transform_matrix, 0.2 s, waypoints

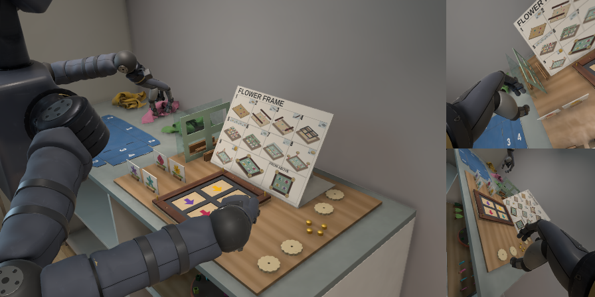R 292 -431 206, 37 17 -91, 61 69 38, 48, tips 15 15 125, 23 78 126, 6 78 125, -10 40 66, -21 39 60. L 546 237 237, 0 0 -100, -100 1 0, 28, tips 15 -24 124, 24 -66 126, 6 -68 125, -10 -40 66, -21 -39 60. Base. Camera -170 -944 748, 58 69 -44, 75 -66 -5
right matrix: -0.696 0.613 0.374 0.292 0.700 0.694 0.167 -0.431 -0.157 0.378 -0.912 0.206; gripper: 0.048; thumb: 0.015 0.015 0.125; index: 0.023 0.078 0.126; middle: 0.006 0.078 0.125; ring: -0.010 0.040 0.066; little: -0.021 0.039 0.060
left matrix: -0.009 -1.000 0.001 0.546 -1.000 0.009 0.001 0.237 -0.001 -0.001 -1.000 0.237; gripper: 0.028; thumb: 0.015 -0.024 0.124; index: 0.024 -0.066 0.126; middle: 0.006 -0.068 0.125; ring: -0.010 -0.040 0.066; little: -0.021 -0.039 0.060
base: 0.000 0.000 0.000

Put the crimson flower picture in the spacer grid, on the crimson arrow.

right thumb: 0.015 0.014 0.125
left matrix: -0.009 -1.000 0.001 0.533 -1.000 0.009 0.001 0.241 -0.001 -0.001 -1.000 0.186; gripper: 0.023; thumb: 0.015 -0.027 0.124; index: 0.024 -0.064 0.126; middle: 0.006 -0.064 0.125
